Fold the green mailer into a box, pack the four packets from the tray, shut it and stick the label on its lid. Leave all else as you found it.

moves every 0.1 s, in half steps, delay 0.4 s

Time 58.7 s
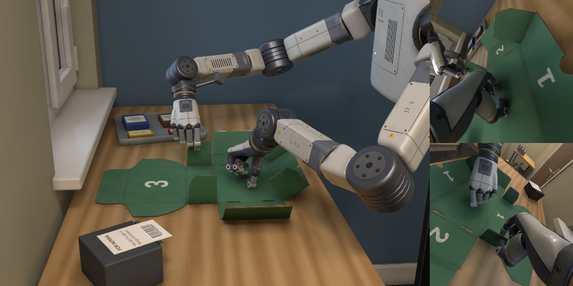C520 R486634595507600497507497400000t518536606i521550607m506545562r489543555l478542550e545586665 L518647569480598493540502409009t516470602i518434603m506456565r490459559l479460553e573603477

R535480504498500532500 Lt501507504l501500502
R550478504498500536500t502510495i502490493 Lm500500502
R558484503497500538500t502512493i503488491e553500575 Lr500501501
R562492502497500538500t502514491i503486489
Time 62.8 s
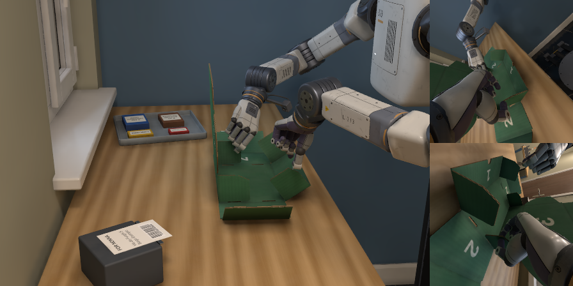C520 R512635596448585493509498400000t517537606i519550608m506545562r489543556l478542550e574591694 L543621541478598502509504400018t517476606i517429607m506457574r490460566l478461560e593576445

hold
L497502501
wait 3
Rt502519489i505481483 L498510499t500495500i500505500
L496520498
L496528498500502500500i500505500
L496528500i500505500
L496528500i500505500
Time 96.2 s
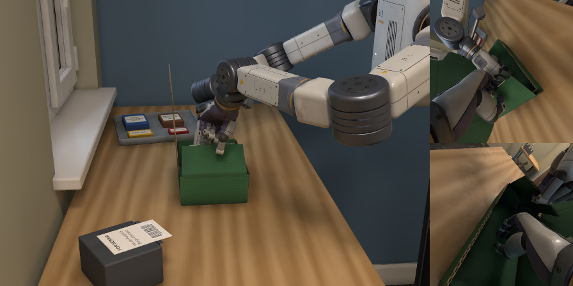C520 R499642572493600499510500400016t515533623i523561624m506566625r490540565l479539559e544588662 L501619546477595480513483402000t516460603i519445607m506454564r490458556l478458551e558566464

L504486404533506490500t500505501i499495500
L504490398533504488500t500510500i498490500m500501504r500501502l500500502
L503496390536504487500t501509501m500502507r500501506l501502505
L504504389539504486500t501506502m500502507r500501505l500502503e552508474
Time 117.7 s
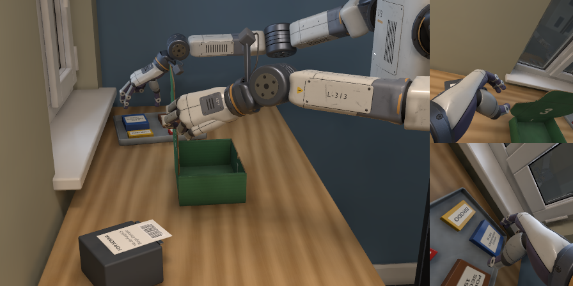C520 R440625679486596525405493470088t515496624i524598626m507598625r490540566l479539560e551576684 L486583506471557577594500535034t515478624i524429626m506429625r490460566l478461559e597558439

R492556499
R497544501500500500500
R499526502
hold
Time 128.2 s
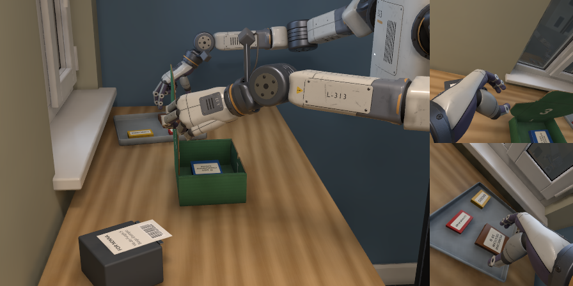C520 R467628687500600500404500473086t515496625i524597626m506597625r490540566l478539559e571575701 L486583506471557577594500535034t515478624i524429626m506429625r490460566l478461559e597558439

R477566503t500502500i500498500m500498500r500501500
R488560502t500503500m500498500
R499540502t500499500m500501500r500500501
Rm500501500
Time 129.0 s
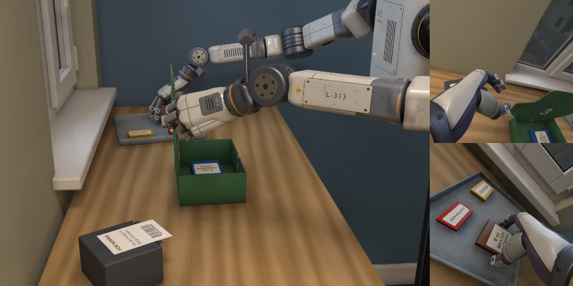C520 R463641688501600500404500473082t515499625i523595626m506596625r490540566l478539559e566580696 L486583506471557577594500535034t515478624i524429626m506429625r490460566l478461559e596557439

hold
Rt500510500i500490500m500488500
Rt500498500i500501500m500499500
Rt500504500i500501500m500499500r500500499
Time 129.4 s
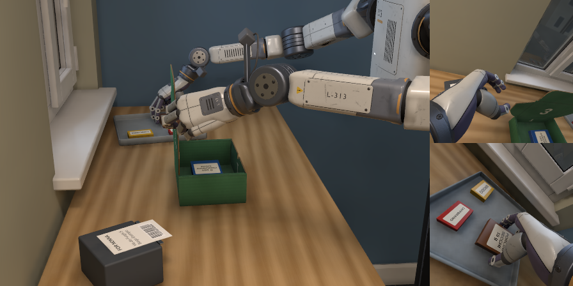C520 R463641688500600500404500473082t515498625i523595626m506596625r490540566l478539559e567580696 L486583506471557577594500535034t515478624i524429626m506429625r490460566l478461559e596557439

Rt500509500i500498500m500498499r500500497l501500497
Rt501512500i500496500m500496499
Ri500495500m500495499r500500497
Rt500511500i500494500m500493500r500500497l501501498
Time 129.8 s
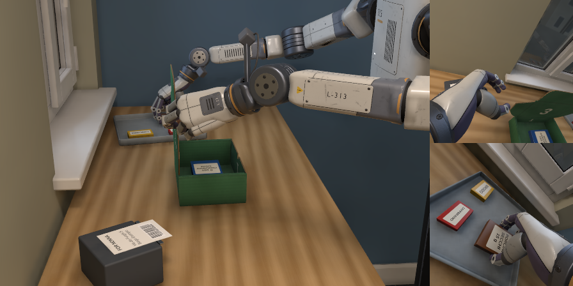C520 R463641688500600500404500473068t515503625i524587626m506586625r490540566l478539559e567580696 L486583506471557577594500535034t515478624i524429626m506429625r490460566l478461559e596557439

Rr500500497l501501498
Rr500500497l500500498
Rm500493499r500500497l500500498
R500488500
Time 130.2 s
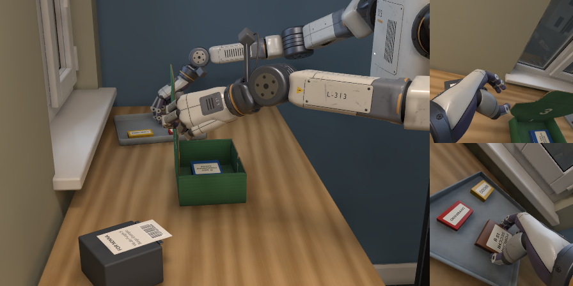C520 R463641688500600500404500473066t515506625i524587626m506587625r490540563l479539556e567580696 L486583506471557577594500535034t515478624i524429626m506429625r490460566l478461559e596557439

R500466500r500501497l500501498
R504442491
R515426476
R527422453500502500500r500501499l500501499
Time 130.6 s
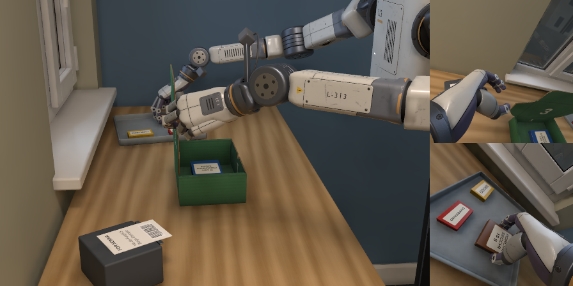C520 R463641688500600500404500473065t515506625i524586626m507586626r490540560l479540554e567580696 L486583506471557577594500535034t515478624i524429626m506429625r490460566l478461559e596557439

R539428429500504500500
R547446409500506500500
R553460401500506500500t501511500r499502499
R555472395498506499500
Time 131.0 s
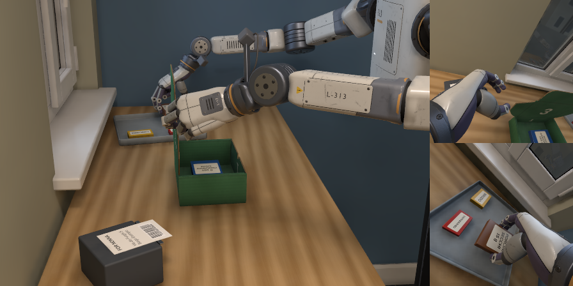C520 R465630685500600500404500473065t515506625i524586626m507586625r490541557l478541552e568576699 L486583506471557577594500535034t515478624i524429626m506429625r490460566l478461559e597557439

R556478393499506497500e506492507
R555482391499506497500e496500498
R552482392498506499500
R551486389498504499500
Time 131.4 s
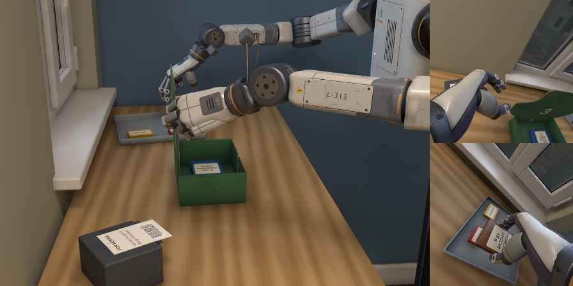C520 R474619668500600501403500477065t515506625i524586626m507586625r490543556l478542551e574572703 L486583506471557577594500535034t515478624i524429626m506429625r490460566l478461559e596557439

R548490386500504500500
R542492385500504500500
R535494382500506500500
R527496379499506497500
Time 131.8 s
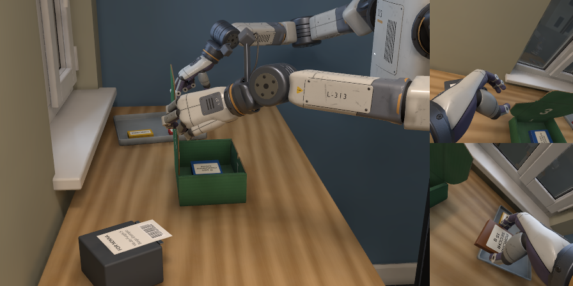C520 R484616647500600500402500481065t515506625i524586626m507586625r490543556l478542551e574572703 L486583506471557577594500535034t515478624i524429626m506429625r490460566l478461559e596557439

R519498378
R514502380500504500500e436532416
R510504378e437528408
R508508379500502500500e442526402
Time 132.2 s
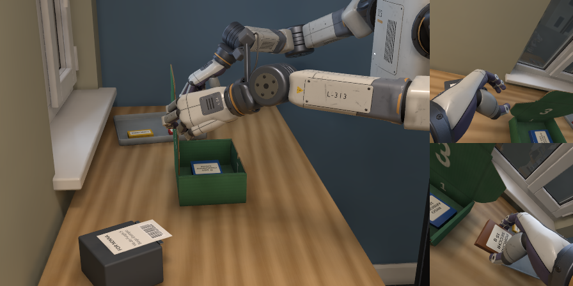C520 R492614624500600500401500485065t515506625i524586626m507586625r490543556l478542551e567579696 L486583506471557577594500535034t515478624i524429626m506429625r490460566l478461559e596558439

R506510383500502500500e451524399
R506512394e461520407
R505510411500502500500e469514420
R502508434
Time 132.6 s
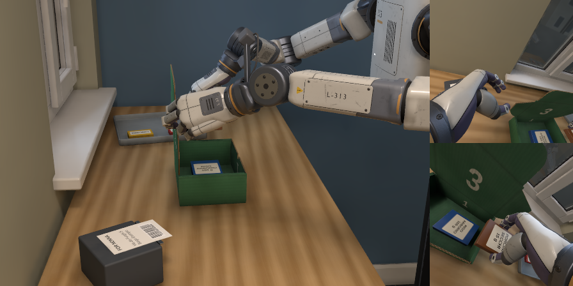C520 R494614600500600500401500487065t515506625i524586626m507586625r490543556l478542551e554586680 L486583506471557577594500535034t515478624i524429626m506429625r490460566l478461559e596558439

R501506457
R499504476
R499502491
hold
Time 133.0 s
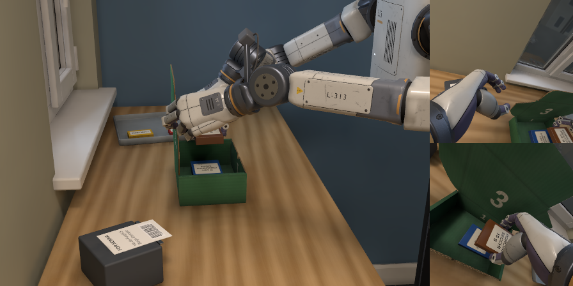C520 R495617581501600500401501488065t515506625i524586626m507586625r490543556l478542551e545590662 L486583506471557577594500535034t515478624i524429626m506429625r490460566l478461559e596558439

hold
R497526503
R493554506500502500500t499511500
R495574507
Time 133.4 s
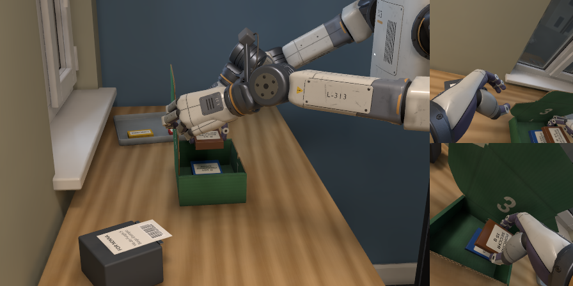C520 R495617576501600500401501489065t516506625i524586626m507586625r490543556l478542551e543591656 L486583506471557577594500535034t515478624i524429626m506429625r490460566l478461559e596558439

R497572503
R500562500
R500544500
R500522500
R500508500
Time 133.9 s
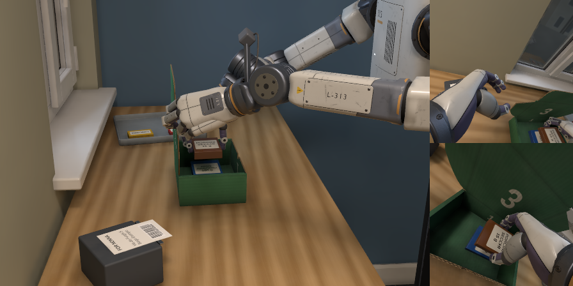C520 R494626577501600500401501489065t515506625i524586626m507586625r490543556l478542551e546594657 L486583506471557577594500535034t515478624i524429626m506429625r490460566l478461559e596558439

hold
hold
Rt501509500i499496500m500495499
Rt500503500i500499500m500498500
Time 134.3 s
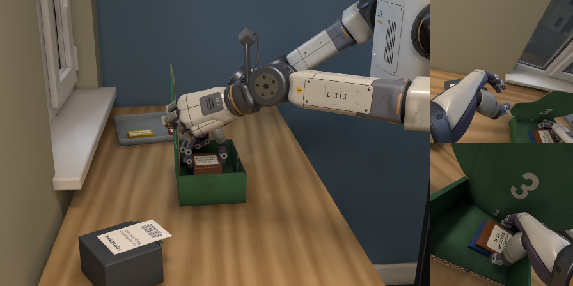C520 R494635577501600500401501489065t515506625i524586626m507586625r490543556l478542551e549597657 L486583506471557577594500535034t515478624i524429626m506429625r490460566l478461559e596558439

Rt500499500i500501500m500501500
Rt500497500i500503500m500503500
Rt500495500i500505500m500505500
Rt500494500i500507500m500508500r500498504l501498502
Rt500497500m500506500r500499503l501497503
Rr500498506l500498505
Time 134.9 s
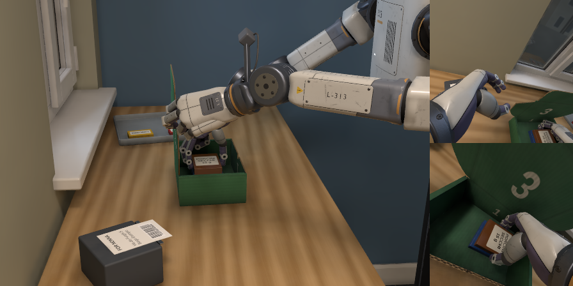C520 R494635577501600500401501489067t515504625i524586626m507587625r490543556l478542551e549598657 L486583506471557577594500535034t515478624i524429626m506429625r490460566l478461559e596558439

Rr500500504
Rr500500504l500500502
R500496500r500500502l501500502e497492503
R500476500r500500502e492486503
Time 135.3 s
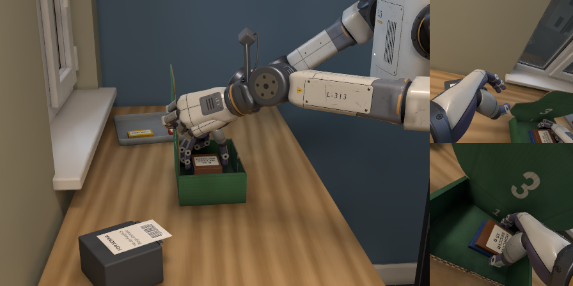C520 R494635577500600500401500489081t515498625i524594626m507594625r490541559l479540553e549598657 L486583506471557577594500535034t515478624i524429626m506429625r490460566l478461559e596558439

R500452500r500500502l501500502e486478503
R500426504
R498414514500498500500r500499501l500500501
R497428553500496500500r500499501
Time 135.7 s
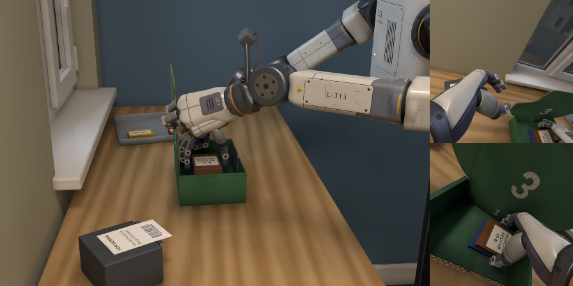C520 R494635577501600500401501489081t515499625i524594626m507595625r490541563l478539557e549597657 L486583506471557577594500535034t515478624i524429626m506429625r490460566l478461559e596558439

R495454594500496500500
R494478623500496500500
R491486629e546468611
R491494629500496500500
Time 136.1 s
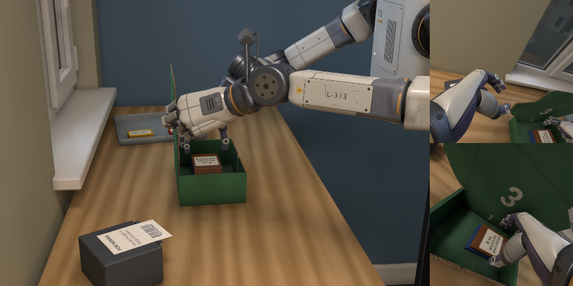C520 R494623578500600500401500489081t515499625i524594626m507595625r490541565l479539559e546592658 L486583506471557577594500535034t515478624i524429626m506429625r490460566l478461559e596557439

R485496624500496500500
R466500616501494498500
R442504606501492498500
R418510591500492500500
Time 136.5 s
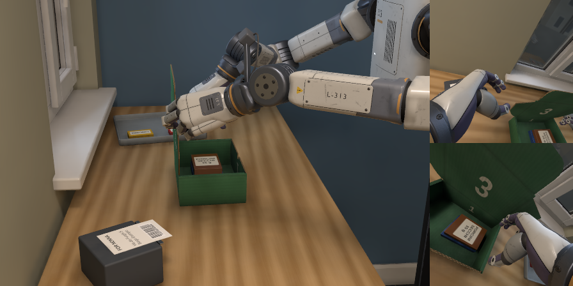C520 R493616599500600500401500486081t515499625i524594626m507595625r490540566l478539559e552587676 L486583506471557577594500535034t515478624i524429626m506429625r490460566l478461559e596558439

R403514581500494500500
R395518569500494500500
R392518565500494500500
R395522564499494502500
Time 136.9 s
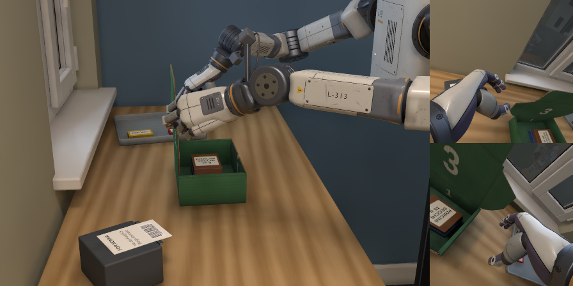C520 R487616622501600500402501482081t515499625i524594626m507595625r490540566l478539559e561581691 L486583506471557577594500535034t515478624i524429626m506429625r490460566l478461559e597558439

R398526567499494502500
R413534563501494503500
R426536556501494503500
R448534541
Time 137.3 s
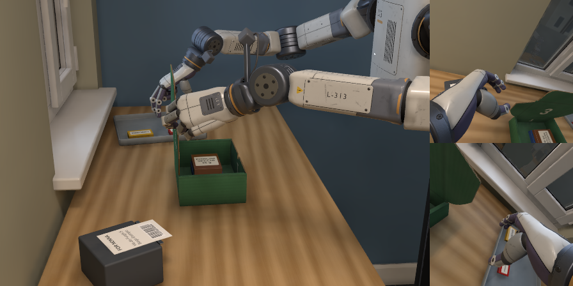C520 R468619636501600500402501478081t515499625i524594626m507595625r490540566l478539559e559579690 L486583506471557577594500535034t515478624i524429626m506429625r490460566l478461559e597558439

R465526526500498500500
R484516513
hold
hold
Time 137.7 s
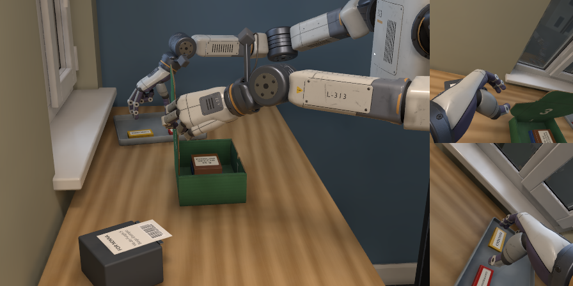C520 R450625649501600500403501474081t515499625i524594626m507595625r490540566l478539559e551579682 L486583506471557577594500535034t515478624i524429626m506429625r490460566l478461559e596558439

R500500500
hold
hold
hold
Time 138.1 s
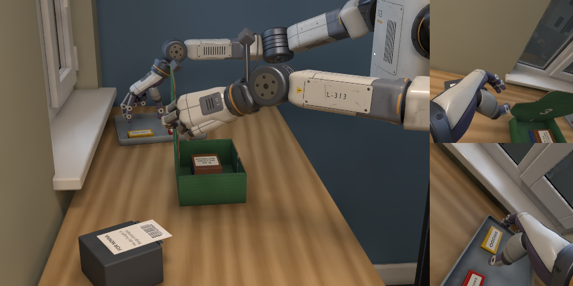C520 R446628653501600499404501473081t515499625i524594626m507595625r490540566l478539559e549579678 L486583506471557577594500535034t515478624i524429626m506429625r490460566l478461559e596558439

R487524495t500497500i500504500m500503500
R475548492
R478566491
R487562495
R498542499
hold
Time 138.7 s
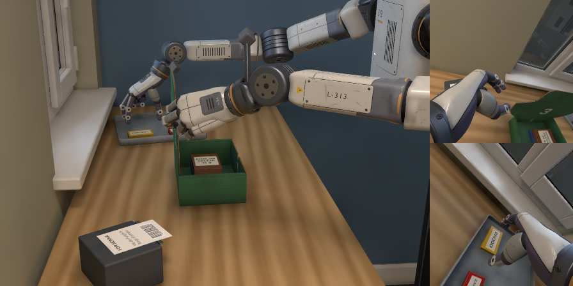C520 R445631653501600500404500473085t515497625i524597626m507597625r490540566l478539559e548579678 L486583506471557577594500535034t515478624i524429626m506429625r490460566l478461559e596558439

hold
hold
hold
Rt500511500i500489500m500488500
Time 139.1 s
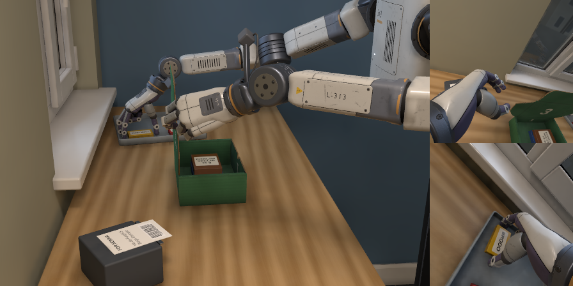C520 R442641652501600499404501473087t515496625i524598626m507598625r490540566l478539559e545582670 L486583506471557577594500535034t515478624i524429626m506429625r490460566l478461559e597558439

hold
Rt500510500i500490500m500489500
Rt500499500i500503500m499500500
Rt500505501i500502500m499499500r500500499l501501499
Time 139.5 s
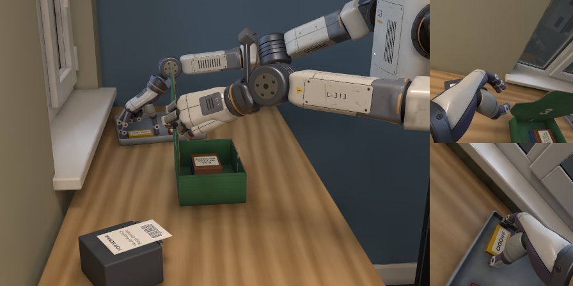C520 R442641652501600500404501473087t515496625i524598626m507598625r490540566l478539559e545582671 L486583506471557577594500535034t515478624i524429626m506429625r490460566l478461559e596558439

Rt501510501i499499500m500497499r500500497l501500497
Rt500511500i499496500m500495499l501500497
Rm500494499r500500497
Ri500495500m500493499r500500497l501501498
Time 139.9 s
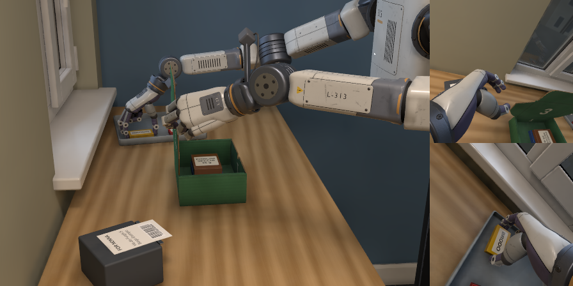C520 R442641652501600500404501473073t515502625i524591626m506589626r490540566l478539559e545582671 L486583506471557577594500535034t515478624i524429626m506429625r490460566l478461559e596558439

Rt500510500i500495500m500492500l500501498
R500488500i500495500r500500497l500500498
R500466500t500511500l500500498e501480518
R508440497500502500500r500501497l500501498e508476532
R524422489
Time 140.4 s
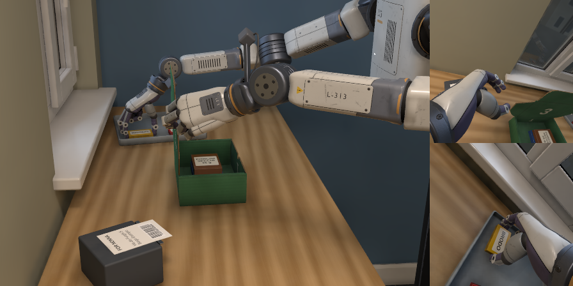C520 R442641652501600500404501473070t515504625i523590626m506589625r490540562l479539556e545582671 L486583506471557577594500535034t515478624i524429626m506429625r490460566l478461559e596558439

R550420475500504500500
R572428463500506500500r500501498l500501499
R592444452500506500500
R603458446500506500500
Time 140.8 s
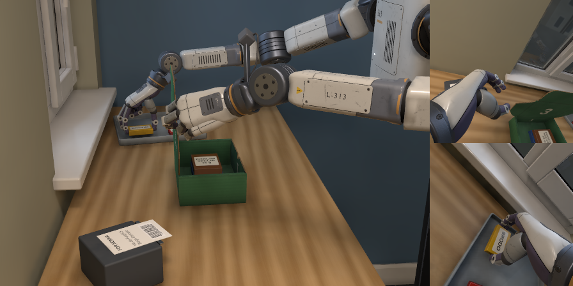C520 R443635652500600500404500473070t515504625i524589626m506588626r490540559l479540553e546580674 L486583506471557577594500535034t515478624i524429626m506429625r490460566l478461559e596558439

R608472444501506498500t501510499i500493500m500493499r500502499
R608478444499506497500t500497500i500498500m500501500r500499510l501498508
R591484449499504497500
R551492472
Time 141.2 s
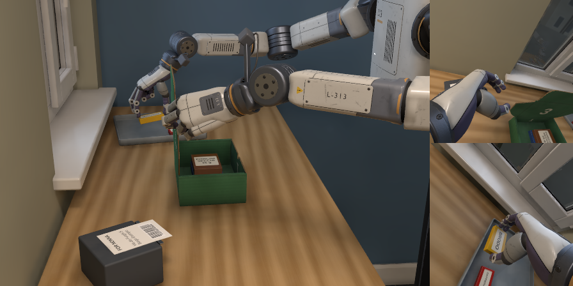C520 R455621645500600500403500477060t515510625i523586626m506584625r490541557l478541551e553578685 L486583506471557577594500535034t515478624i524429626m506429625r490460566l478461559e596558439

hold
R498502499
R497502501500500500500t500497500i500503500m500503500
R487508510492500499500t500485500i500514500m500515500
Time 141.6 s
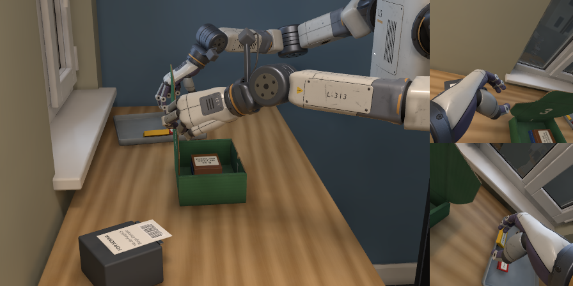C520 R475616634500600500402500480055t515513625i523583626m506582625r490540564l479539558e562578693 L486583506471557577594500535034t515478624i524429626m506429625r490460566l478461559e596558439

R471518522482498497500t500483500i500516500m500517500
R450530535471498492500m500512500
R439538542466496492500
R436542544462496493500
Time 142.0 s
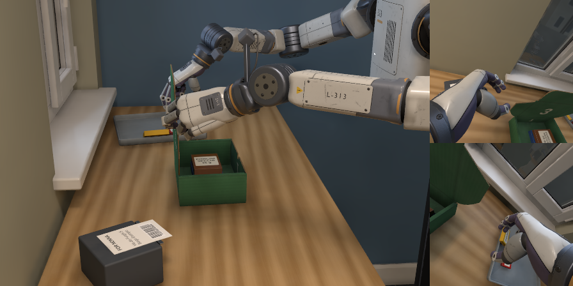C520 R477616633500600500402500481057t515511625i523583626m506583625r490541566l479540559e562578693 L486583506471557577594500535034t515478624i524429626m506429625r490460566l478461559e597558439

R436542544462496493500
R446534536468498493500
R458526528476498494500
R476516516486500498500
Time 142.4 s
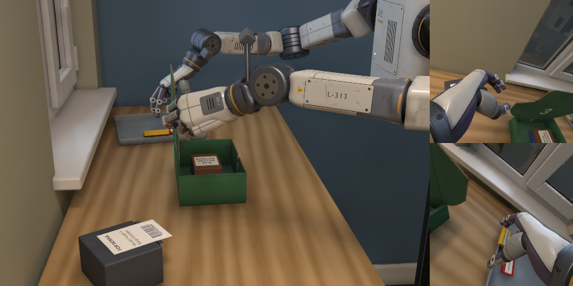C520 R469621638505599484402501479092t515493625i524600626m506600625r490541566l479540559e562580692 L486583506471557577594500535034t515478624i524429626m506429625r490460566l478461559e597558439

R491508507
hold
hold
hold
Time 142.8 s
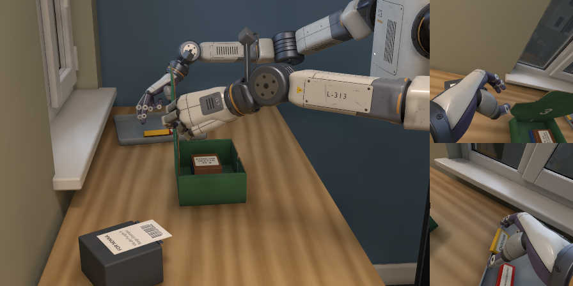C520 R458627645510592463403501477092t515493625i524600626m506600625r490541566l479540559e557583686 L486583506471557577594500535034t515478624i524429626m506429625r490460566l478461559e597558439

hold
R489522506
R481542509500498500500t500509502i500495501m500495500r500500499l500500499
R483556508t500502500i500498500m500498500r500499500l500499500
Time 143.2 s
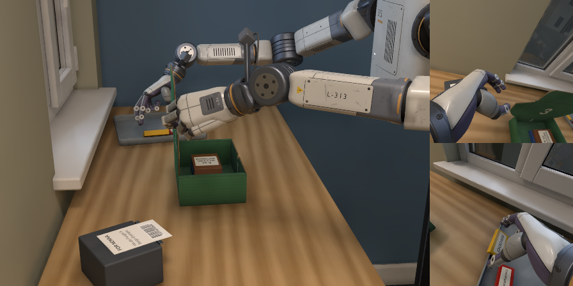C520 R457628646509591460403500477092t515493625i524600626m506600625r490541566l479540559e557584685 L486583506471557577594500535034t515478624i524429626m506429625r490460566l478461559e596558439

R492550503t500510502i500495501m500495500r500500499l500500499
R499534502t500497499i500502499m500501500r500500501l500500501
Rt500507501i500497500m500495500r500500499l500500499
Rt501517501i500492501m500490500r500500497l500500497
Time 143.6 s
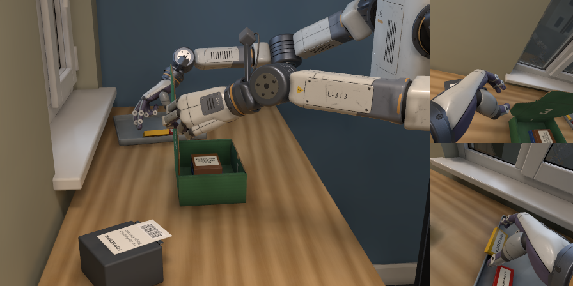C520 R455633647510591460403500476085t515498626i523597626m506598625r490540566l479539559e555585682 L486583506471557577594500535034t515478624i524429626m506429625r490460566l478461559e596558439

Rt500495499i500502500m500502500r499500500l500500501
Rt500489497m500506500r500500502l500500502
Rt500493498i500502499m500498499r500500502
Rt500503500i500497500m500492499r500501498l501500498
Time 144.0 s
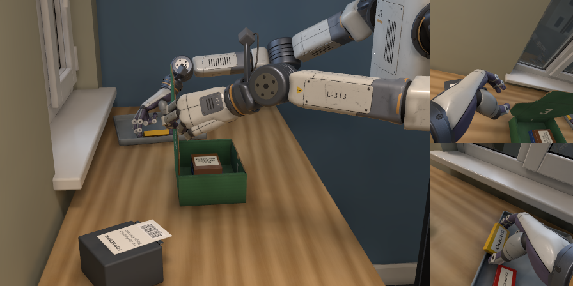C520 R455639647510591460403500476077t515503626i523595626m506594625r490540565l478539559e554587679 L486583506471557577594500535034t515478624i524429626m506429625r490460566l478461559e596558439

Rt500503500i500498500m500497500r499500500l501500500
Rt500510499i500490499m500495500r500500501
Rm500495500
Rt500501500i500492500m500499500
